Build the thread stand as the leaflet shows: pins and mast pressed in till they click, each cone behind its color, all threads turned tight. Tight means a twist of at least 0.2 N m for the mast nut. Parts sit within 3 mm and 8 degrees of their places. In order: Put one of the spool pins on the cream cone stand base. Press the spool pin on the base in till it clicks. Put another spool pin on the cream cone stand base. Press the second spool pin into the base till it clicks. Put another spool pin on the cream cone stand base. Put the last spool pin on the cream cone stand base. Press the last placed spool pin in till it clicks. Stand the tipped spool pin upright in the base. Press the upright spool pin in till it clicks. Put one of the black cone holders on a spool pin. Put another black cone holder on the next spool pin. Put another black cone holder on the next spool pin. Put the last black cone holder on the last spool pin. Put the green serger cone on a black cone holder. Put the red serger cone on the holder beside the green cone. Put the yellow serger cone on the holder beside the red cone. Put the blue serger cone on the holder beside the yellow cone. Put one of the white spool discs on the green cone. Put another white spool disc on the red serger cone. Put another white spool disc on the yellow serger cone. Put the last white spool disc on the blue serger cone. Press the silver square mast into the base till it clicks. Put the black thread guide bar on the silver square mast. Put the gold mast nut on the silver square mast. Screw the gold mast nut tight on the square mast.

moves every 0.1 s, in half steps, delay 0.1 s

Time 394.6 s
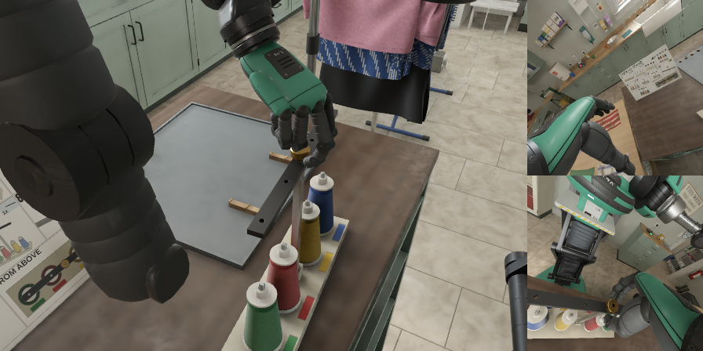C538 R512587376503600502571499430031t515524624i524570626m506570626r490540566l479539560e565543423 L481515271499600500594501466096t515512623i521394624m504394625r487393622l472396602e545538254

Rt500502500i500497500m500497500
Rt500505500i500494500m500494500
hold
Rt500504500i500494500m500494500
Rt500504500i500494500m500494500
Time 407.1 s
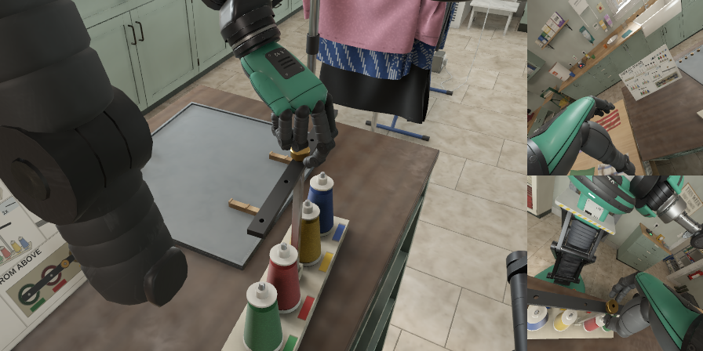C538 R512587376503600501571498430031t516524624i524570626m506570626r490540566l479540559e565542423 L481515271499600500594501466096t515512623i521394624m504394625r487393622l472396602e546537254

Rt499505500i500494500m500494500
hold
Rt500505500i500494500m500494500
Rt500504500i500494500m500499500
Rt500499500i500494500
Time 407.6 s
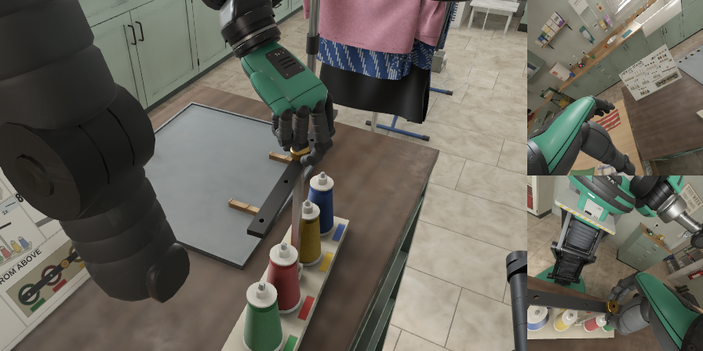C538 R512587376503600501571499430020t515528625i524563626m506564626r490540566l479540559e565542423 L481515271499600500594501466096t515512623i521394624m504394625r487393622l472396602e546537254

Rt500503499i499498499m500496498
Rt501509497i499496498m500493497r500500498l500500499
R499500502500502500500t501512497r500500497l500500497
R499500502500522500500i499495498
R500500500500548500500m500493498r500500497
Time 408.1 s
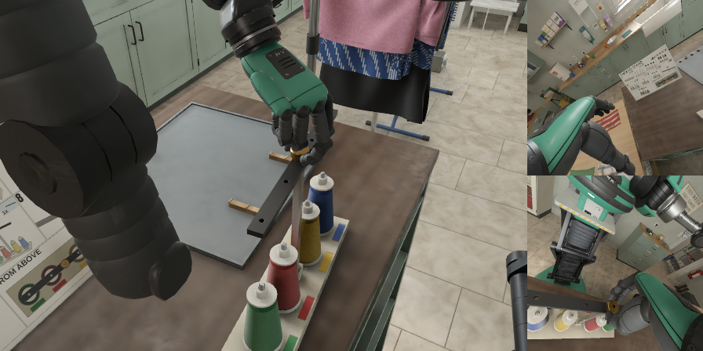C538 R512587376503600501570499429018t515530624i524562625m506563625r490540564l479540557e565542423 L481515271499600500594501466096t515512623i521394624m504394625r487393622l472396602e546537254

R502500501500568500500r500500497l501501498e528504586
R502500501498576499500t501512497i498494498m500492497l501501498
R502500501498584499500t501514496i498493498r500500497l501501498
R503500500498590499500t502514496l500500498
R503500500498594499500m499492497r500501497l500500498e553480581
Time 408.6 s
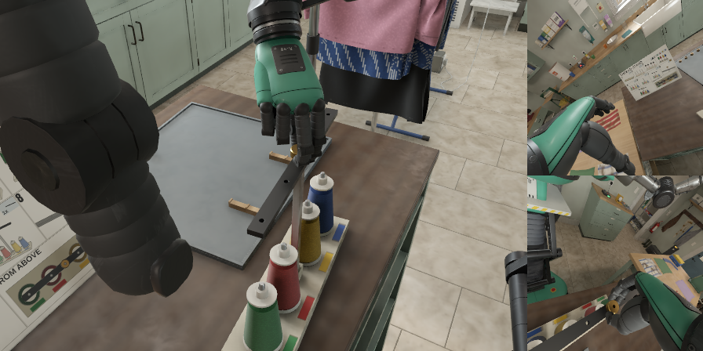C538 R512588376503600500514500401017t514530624i524561625m507563626r490540560l479541554e572543442 L481515272499600500594501466096t515512623i521394624m504394625r487393622l472396602e545538254

R503500500498596499500i499494498l500500498
R503500500498596499500
R503500500499592502500r500501498l500501498
R501500498499590502500
R500500500498588499500
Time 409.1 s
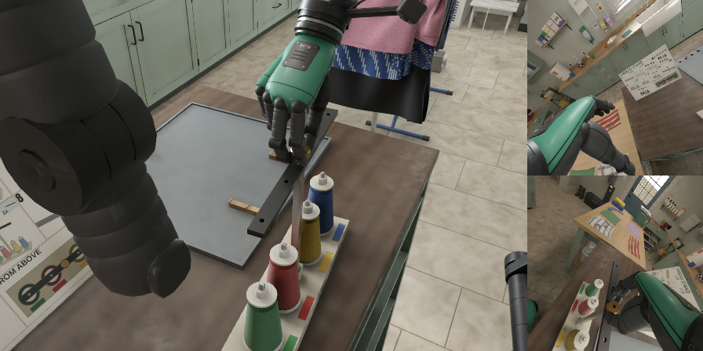C538 R512588376502600498436499423017t514530624i524561625m506563625r490541557l478541551e583535457 L481515272499600500594501466096t515512623i521394624m504394625r487393622l472396602e545538254

R499500502500590497500r499502499e496466488
R498500503501594498500
R498500503500598500500
R500500503502596501500
R503500502503592500500
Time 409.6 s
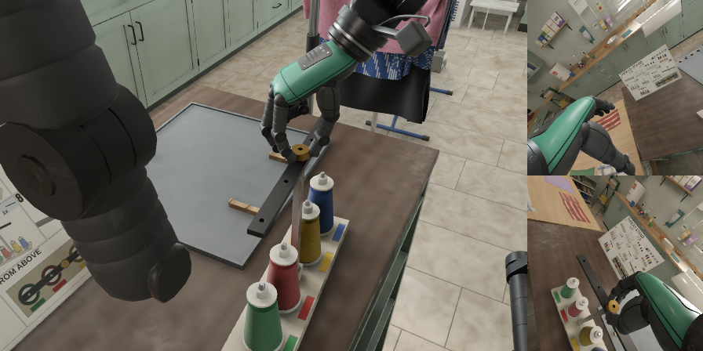C538 R511588376499600496400499495017t515530624i524561625m506563625r489543556l478542551e582526453 L481515271499600500594501466096t515512623i521394624m504394625r487393622l472396602e546538254

R504500501501588498500e461482431
R506500499501582498500
R504498501501576498500
R504498501501562498500
R504498501501536498500
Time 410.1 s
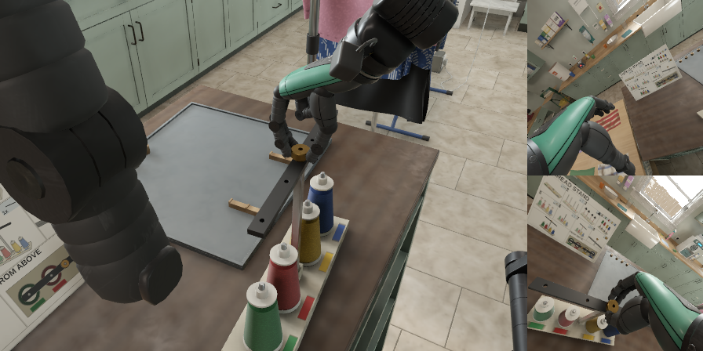C538 R511587376497600498422499563017t516530624i524562625m506563625r489543556l478542551e572523437 L480515271499600500594501466096t515512623i521394624m504394625r487393622l472396602e546538254

hold
Rt499513496
hold
Rt499508498i499495499m500495498
Rt500502500i500499500m500499500
Rt500499500i500501500m500501500
R504500501500496500500t500499500i500501500m500501500
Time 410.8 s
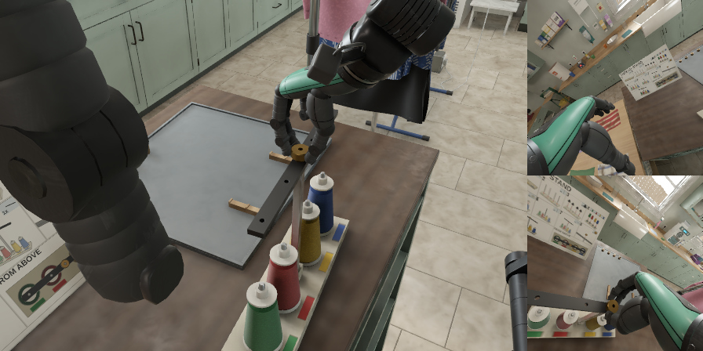C538 R511587376497600499429499570018t516530624i524562626m506563626r489543556l478542551e570523433 L480515271499600500594501466096t515512623i521394624m504394625r487393622l472396602e546538254

Rt500498500i500502500m500502500
Rt500497500i500502500m500502500
R500498500498486499500t500495500i499505500m500505500r500499502l500499501
R501494498497448500500t499497500i499505499r501496504l501498505e522492545
R502490501499412502500t499498500m500503499r500499505l500499504
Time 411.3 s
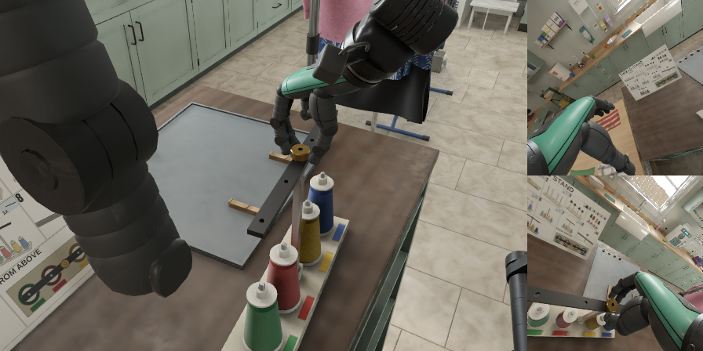C538 R512587376497600499426499567026t516526624i524567626m506567626r490543556l478541551e571523434 L481515271499600500594501466096t515512623i521394624m504394625r487393622l472396602e546538254

R502492504499394502500i500501499r500499503l501498504
R498494506499390502500r500501504l500499504e550514582
R494496505499392502500i500499500l501499504
R489496502499396502500r500501503e534516549
R490496498498402503500r500500502e520524531
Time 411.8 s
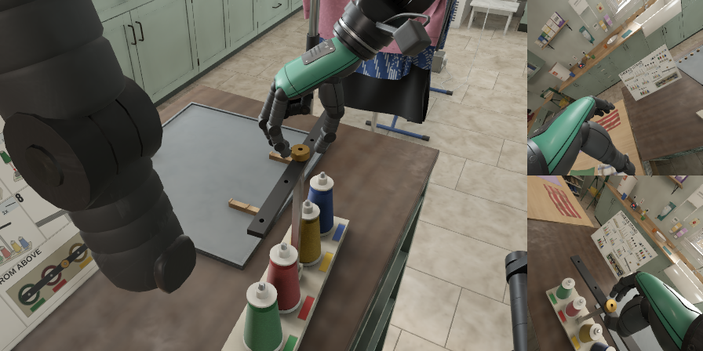C538 R512586376500600498401500487031t515524624i524570625m506570625r490541563l478539558e581525453 L481515272499600500594501466096t515512623i521394624m504394625r487393622l472396602e545538254

R492496497498408503500l500500501e506534516
R500500497499408502500r500499501
R505500496497406500500r500499501
R508500496497402500500
R504502498499398502500
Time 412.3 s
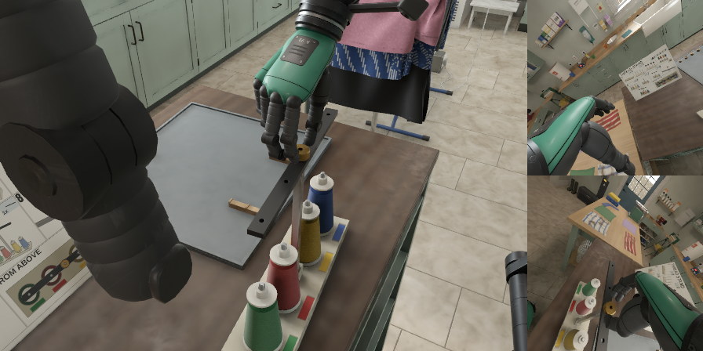C538 R511586376502600499437500422031t515524624i523569625m506570625r490541565l479539559e582535456 L481515271499600500594501466096t515512623i521394624m504394625r487393622l472396602e546538254

R503502500499392502500
R505498496500390500500
R505498496500388500500e445502398
R497506500500388500500
R494510505500406500500e456484381
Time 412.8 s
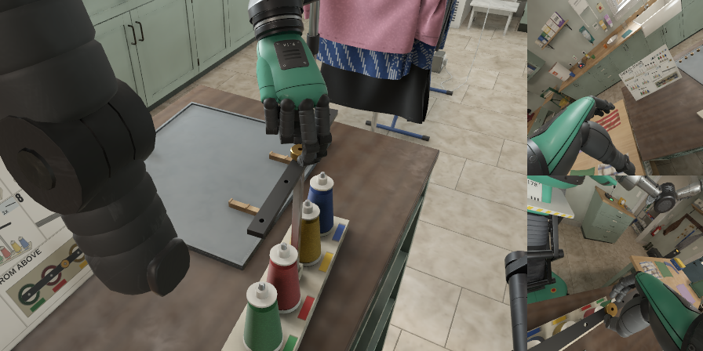C538 R513586375503600500525499403031t515524624i523569625m506570625r490540566l479539560e570544439 L481515272499600500594501466096t515512623i521394624m504394625r487393622l472396602e546538254

R496508502503446500500
R498502503
hold
hold
hold
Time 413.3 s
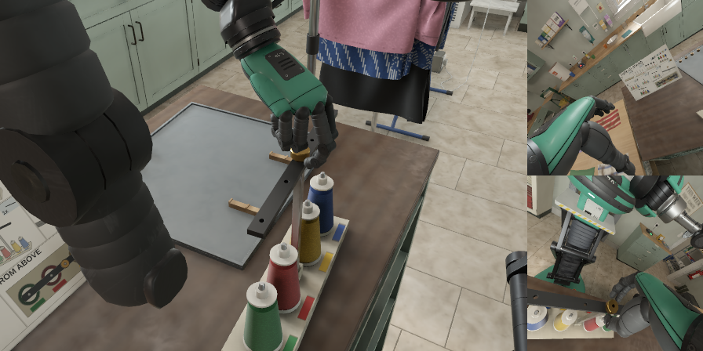C538 R512588376503600501571499430031t515524624i523569625m506570625r490540566l479539560e565542423 L481515271499600500594501466096t515512623i521394624m504394625r487393622l472396602e546538254

R501498498500500500500t500502500m500499500
Rt500505500i500496500m500496500
hold
Rt500504500m500496500
Rt500499500i500496500m500496500
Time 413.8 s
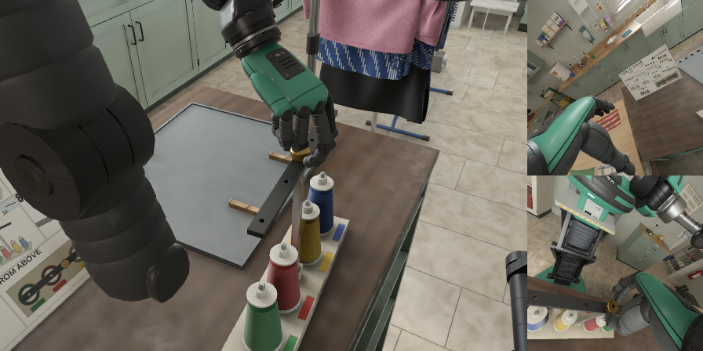C538 R512587376503600501571499430024t515527624i523566625m506567625r490540566l479539560e565542423 L481515271499600500594501466096t515512623i521394624m504394625r487393622l472396602e546538254

Rt500499500m500496500
R500500500i500496500m500496500
Ri500496500m500501500
Ri500496500m500501500
Rt500506499i500499500m500498499
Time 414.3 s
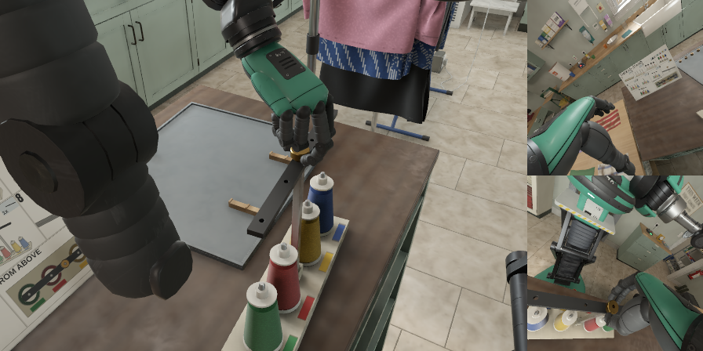C538 R512587376503600501571499430021t515527625i524562625m506564625r490540566l479539560e565542423 L481515271499600500594501466096t515512623i521394624m504394625r487393622l472396602e546538254

Rt500511498i499497499m500494499r500500497l501501498
Rt500507499i499499499m500496499
R500500500500502500500t500507498i499497498m500496498r500500497l501500497
R500500500500522500500t500508498i499496498m500495498r500500497l500500497
R500502500500546500500
R502500501500566500500r500500497l500500498e527504583
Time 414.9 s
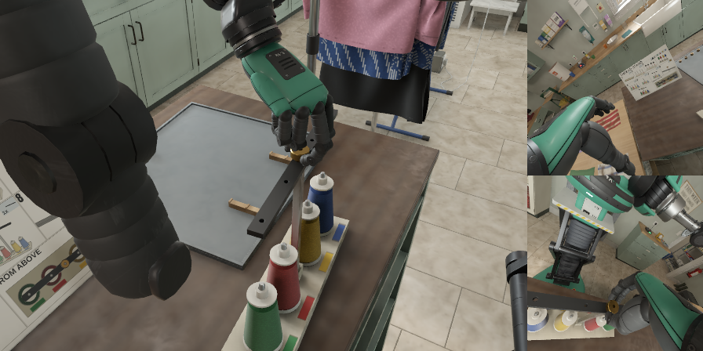C538 R512588376503600501567499426018t515529624i523562625m507563625r490540562l479539556e566542425 L481515271499600500594501466096t515512623i521394624m504394625r487393622l472396602e546538254

R502500501498578499500t501509497i500496499m499495498r500500497l501501498
R502500501498584499500t501511497i500495499m499494498l501501498
R502500501498588499500t502512497m499493498r500501498l500501498e546492584
R503500500498594499500i499494498m500493497r500501498l500500498
R503498500498598499500l500501498
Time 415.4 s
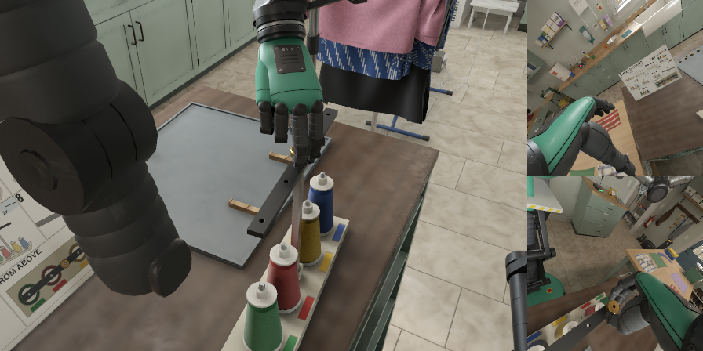C538 R512588376503600500506500400017t515530624i524561625m506563625r490540558l479540553e574543446 L481515272499600500594501466096t515512623i521394624m504394625r487393622l472396602e546538254

R503500500498594499500r499501499e541452546
R503500500500590500500t502513497i499495499l500501499
R503500500500588500500
R500500500500586500500r500502499
R499500502500586500500e500464490
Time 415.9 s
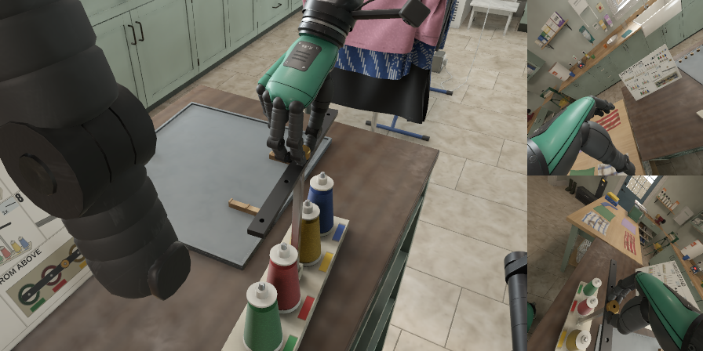C538 R512588376502600498430500428017t514530624i524561625m506564625r490542556l478542551e584530457 L481515272499600500594501466096t515512623i521394624m504394625r487393622l472396602e545538254

R498500503501592498500
R498500503501598498500
R500500503503596500500
R503500502503594500500
R504500501503588500500
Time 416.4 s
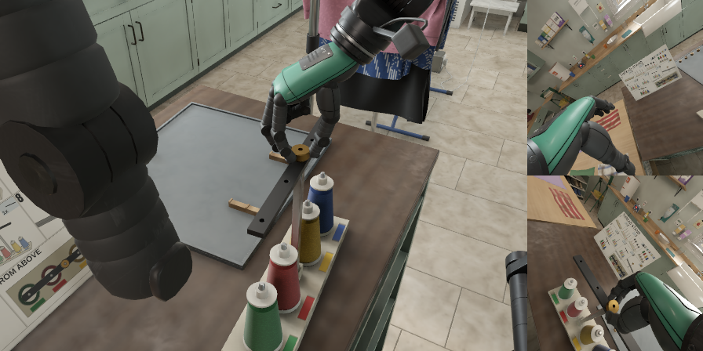C538 R512588376500600496400500501017t515530624i524562625m507564625r490543556l478542551e580523450 L481515271499600500594501466096t515512623i521394624m504394625r487393622l472396602e546538254

R506500499501582498500
R504498501500576500500e468494434
R504498501501566498500
R504498501501538498500
R503500500501514498500
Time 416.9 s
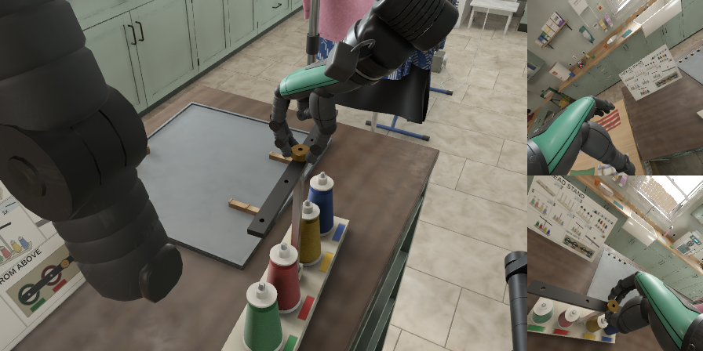C538 R512587376497600498425499566017t516531624i524562625m507564625r490543556l478542551e572521435 L480515271499600500594501466096t515512623i521394624m504394625r487393622l472396602e545538254

hold
hold
Rt500508497i499495498m499494498
Rt500502499i500499499m500498499
R503498502500498500500t500499500i500501500m500501500
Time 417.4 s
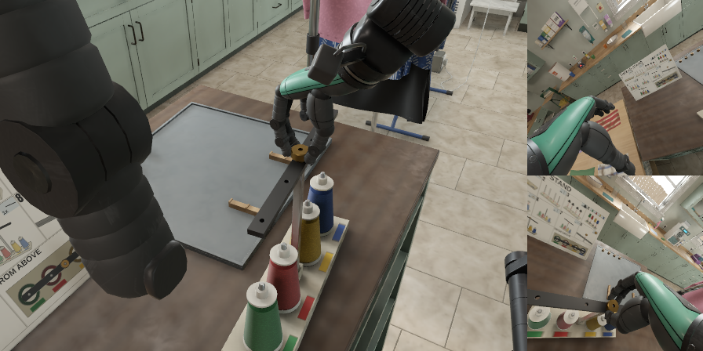C538 R511587376497600499429499570018t516530624i524562625m506564625r490543556l478542551e571522433 L480515271499600500594501466096t515512623i521394624m504394625r487393622l472396602e546538254

R503498502500496500500t500499500i500501500m500502500
Rt500498500i500502500m500502500
R502498501498490499500t500498500i500502500m500502500
R503496500498456499500t499495500i499506500m500505500r500499502l500499501
R503492500500420500500t499496500i499506500m500503500r500498504l500499504e535492569
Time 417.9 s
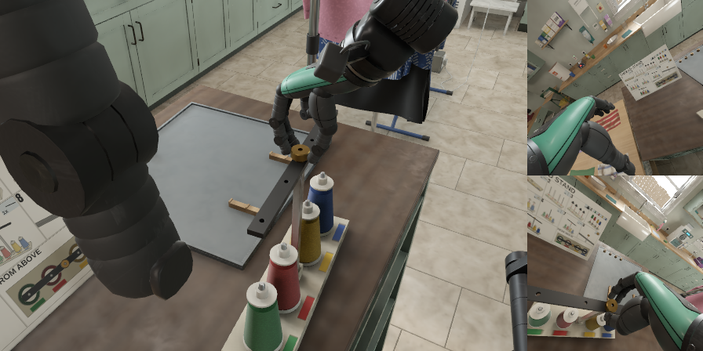C538 R512587376497600498425499566024t516527624i525566625m506567625r490543556l478542551e571521434 L481515271499600500594501466096t515512623i521394624m504394625r487393622l472396602e546538254

R502492504499398502500i499503500r500497505l500499503e546500584
R499494504499390502500r500499506l501499505e549512583
R495496504499390502500l500500503
R489494502498392503500r500501503l500500503e535522554
R488496499498400503500r500500502l500500502e524522536
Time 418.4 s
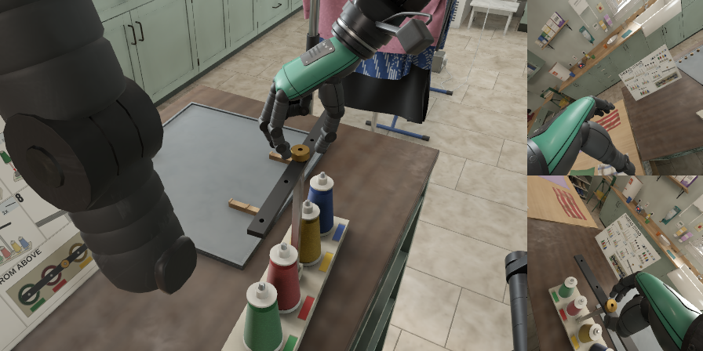C538 R512586376500600498402500481031t516524624i523570625m506570625r490541563l478540557e581523452 L481515272499600500594501466096t515512623i521394624m504394625r487393622l472396602e546538254

R491498499498408503500r500500502e509532521
R498500496499410502500e496558512
R503498495497410500500r500499501l500500501e484584499
R508500496497408500500
R507504500499400502500l501499501
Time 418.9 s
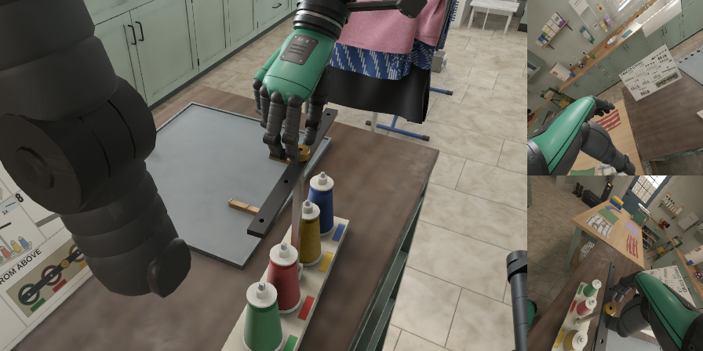C538 R512586375502600498447500415031t516524624i523570625m506570625r490540566l478540559e582535456 L481515271499600500594501466096t515512623i521394624m504394625r487393622l472396602e546537254

R503500500499394502500
R502500497500390500500
R505500496500388500500e442504401
R500504500502388501500
R494510505502396501500e452480373
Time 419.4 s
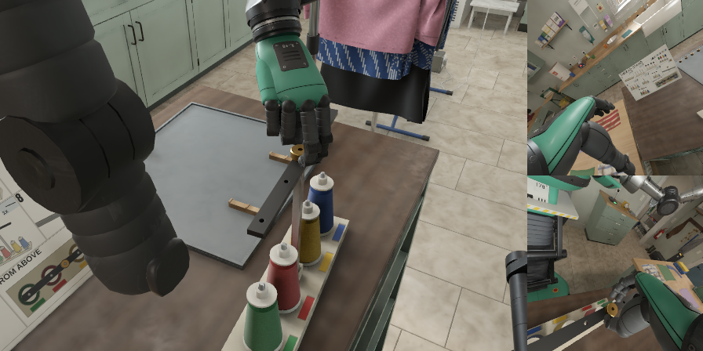C538 R513587375503600500539498408031t516524624i523570625m506570625r490540566l479539559e571545440 L481515272499600500594501466096t515512623i521394624m504394625r487393622l472396602e546538254

R493506503500434500500e471480409
R497500500503474500500
hold
hold
R500498503
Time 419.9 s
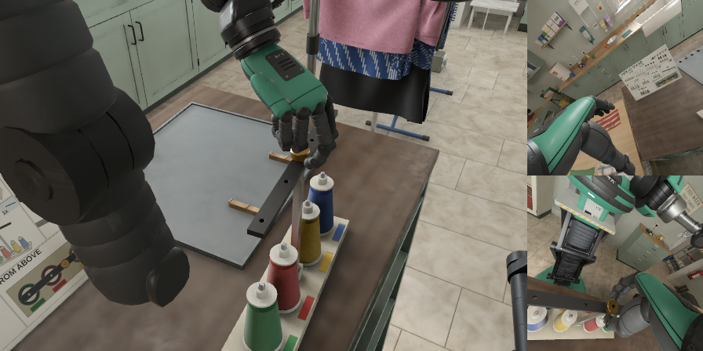C538 R512588376503600501571498430031t516524624i523570625m506570625r490540566l479539559e565542423 L481515271499600500594501466096t515512623i521394624m504394625r487393622l472396602e546537254

hold
R500500500500500500500t499505500i500495500m500495500
hold
Ri500495500m500495500
Rt500504500i500495500m500495500
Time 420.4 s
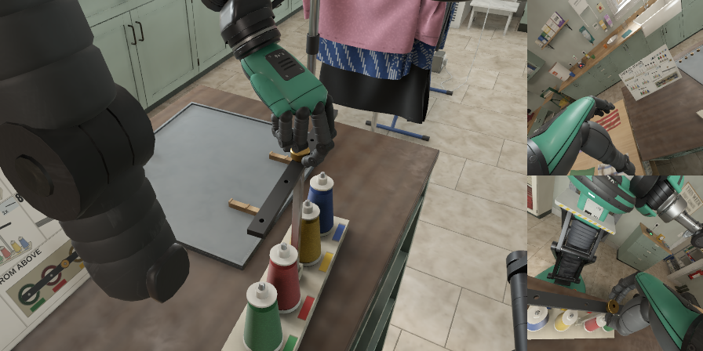C538 R512588376503600501571499430023t515528624i523566625m506565625r490540566l479539559e565542423 L481515271499600500594501466096t515512623i521394624m504394625r487393622l472396602e546537254

Rt500499500i500495500m500495500
Ri500495500m500501500
Rt501504499i500499499m500498499
Rt501510498i499497499m500496498r500501498l500500499
Rt501512497i499496498m500494498r500500497l500500497
Rt501510498i499495498r500500497l501500497
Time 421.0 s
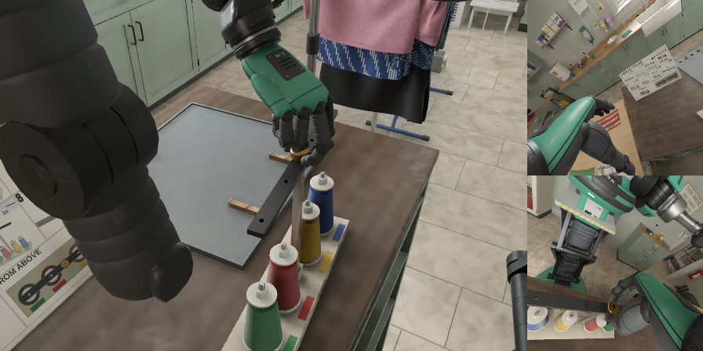C538 R512588376503600501571499430019t515529624i524562625m507564625r490540565l479539559e565542423 L481515271499600500594501466096t515512623i521394624m504394625r487393622l472396602e546537254

R500498500500514500500i499494498m499494498r500500497
R500500500500540500500r500500497l501501498
R502500501500562500500r500500497l500500498e524504580
R502500501500574500500
R502500501498582499500t500512497m500493498r500500497l500500498
